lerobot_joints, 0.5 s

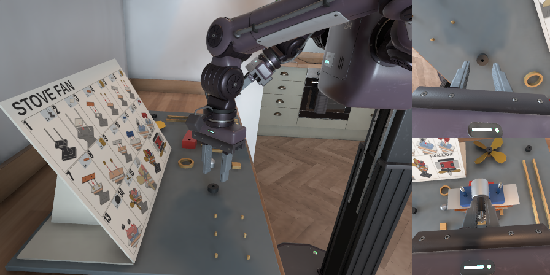R joints 141 -2 -114 130 -68 -11 39, 421 1 188, 70 -1 -71, 0 -100 0, 12. L joints 117 50 -129 105 -68 11 13, 472 270 67, 0 0 -100, 77 -63 0, 40. Torso joints 776. Base. Camera 499 789 381, -1 -91 -40, -100 -2 5
{"right_j1.pos": 140.6, "right_j2.pos": -2.3, "right_j3.pos": -113.9, "right_j4.pos": 130.2, "right_j5.pos": -67.9, "right_j6.pos": -10.7, "right_j7.pos": 39.4, "right_grip.pos": 11, "left_j1.pos": 116.8, "left_j2.pos": 49.7, "left_j3.pos": -128.6, "left_j4.pos": 105.5, "left_j5.pos": -68.5, "left_j6.pos": 11.4, "left_j7.pos": 12.9, "left_grip.pos": 37, "t1.pos": 776.3, "forward.pos": 0.0, "left.pos": 0.0, "turn_left.pos": 0.0}

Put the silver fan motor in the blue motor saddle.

{"right_j1.pos": 139.4, "right_j2.pos": -3.3, "right_j3.pos": -115.2, "right_j4.pos": 130.2, "right_j5.pos": -67.6, "right_j6.pos": -12.9, "right_j7.pos": 40.0, "right_grip.pos": 0, "left_j1.pos": 116.8, "left_j2.pos": 49.7, "left_j3.pos": -128.6, "left_j4.pos": 105.4, "left_j5.pos": -68.5, "left_j6.pos": 11.4, "left_j7.pos": 12.7, "left_grip.pos": 37, "t1.pos": 776.3, "forward.pos": -0.1, "left.pos": 0.1, "turn_left.pos": 0.0}
